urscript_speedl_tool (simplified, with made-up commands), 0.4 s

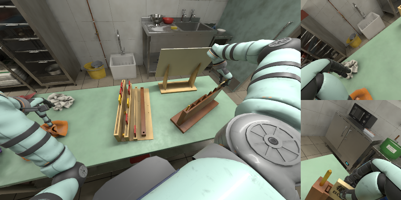R 467 401 481, 22 97 6, 51 -6 -86, 3, tips 13 31 105, 21 46 106, 5 47 105. L -391 367 216, 0 100 0, 48 0 -88, 81, tips 13 10 103, 18 -89 104, 3 -90 105. Base. Head -29 46. Camera 605, 3 77 64, 100 -4 0

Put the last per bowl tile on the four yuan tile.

right: speedl(in_tool([-0.008, -0.001, 0.031, 0.00, 0.00, 0.00]), a=5)
right: rq_move(255)
right: set_thumb([0.000, 0.000, 0.000])
right: set_index([0.000, 0.000, 0.000])
right: set_middle([0.000, 0.000, 0.000])
left: speedl(in_tool([0.000, 0.000, 0.000, 0.00, 0.00, 0.00]), a=5)
left: rq_move(0)
left: set_thumb([0.000, 0.000, 0.000])
left: set_index([0.000, 0.000, 0.000])
left: set_middle([0.000, 0.000, 0.000])
set_base([0.000, 0.000, 0.000])
set_head([0.00, 0.00])
